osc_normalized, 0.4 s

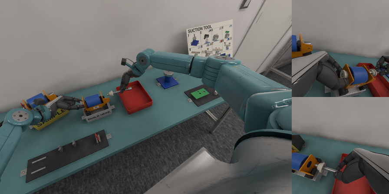R 585 -201 107, -19 60 -77, 91 -19 -38, 0, tips 18 37 124, 18 56 126, 6 46 63. L 606 5 105, -19 -85 -49, -98 10 19, 13, tips 16 -27 124, 15 -66 125, 6 -45 62. Base. Head -33 48. Camera 112 -43 584, 57 -36 -74, -54 -84 0

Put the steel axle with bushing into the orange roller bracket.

[0.004, 0.035, -0.005, -0.057, 0.007, 0.000, 0.99, 0.000, 0.000, 0.000, 0.000, 0.000, 0.000, 0.000, 0.000, 0.000, 0.000, 0.000, 0.000, 0.000, 0.000, 0.000, 1.00, -0.007, 0.001, 0.000, 0.000, 0.000, 0.000, 0.000, 0.000, 0.000, 0.000, 0.000, 0.000, 0.000, 0.000]
